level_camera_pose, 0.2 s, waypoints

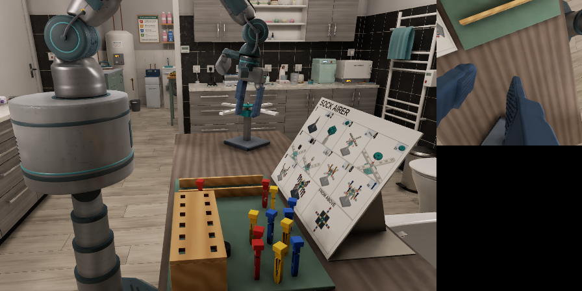R 72 200 983, -16 99 1, -85 -14 51, 43. Base. Camera 413, 0 31 95, 100 1 0
R518550496484599501415486551043 B500500500

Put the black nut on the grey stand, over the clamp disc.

R517553480483598500422486561043
